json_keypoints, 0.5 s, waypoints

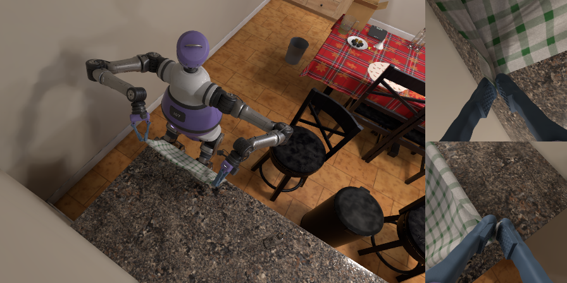R 495 50 209, 52 54 -66, 71 -71 -1, 2. L 470 455 179, 70 -13 -71, -68 21 -70, 2. Camera 927 593 1249, -50 -21 -84, -54 84 11
{"right": {"points": [432.3, -14.7, 288.3, 487.4, 57.3, 208.9, 503.0, 41.8, 208.7]}, "left": {"points": [386.9, 470.5, 264.0, 462.9, 457.7, 171.3, 477.8, 453.2, 186.7]}}

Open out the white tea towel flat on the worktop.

{"right": {"points": [433.3, -15.8, 288.2, 489.1, 54.8, 208.2, 503.3, 40.7, 208.2]}, "left": {"points": [387.1, 471.7, 263.8, 463.7, 459.4, 171.7, 477.3, 455.3, 185.8]}}
